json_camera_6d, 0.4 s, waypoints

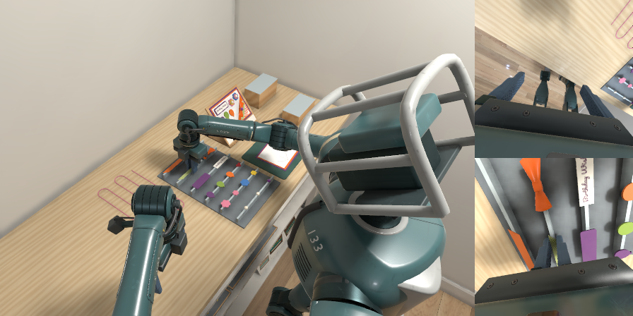R -159 35 1216, -3 70 71, 82 43 -39, 12. L -147 223 745, -2 70 71, 29 -68 68, 110. Base. Camera 920, 2 -70 -71
{"right": {"position": [-0.159, 0.035, 1.216], "rotation": [0.575, -0.570, 0.587, 0.818, 0.427, -0.386], "gripper": 0.012}, "left": {"position": [-0.147, 0.223, 0.745], "rotation": [-0.958, -0.219, 0.185, 0.286, -0.679, 0.676], "gripper": 0.110}, "base": [0.000, 0.000, 0.000]}

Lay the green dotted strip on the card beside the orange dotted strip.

{"right": {"position": [-0.158, 0.032, 1.214], "rotation": [0.576, -0.570, 0.587, 0.817, 0.428, -0.386], "gripper": 0.011}, "left": {"position": [-0.147, 0.223, 0.745], "rotation": [-0.958, -0.219, 0.185, 0.286, -0.679, 0.676], "gripper": 0.110}, "base": [0.000, 0.000, 0.000]}
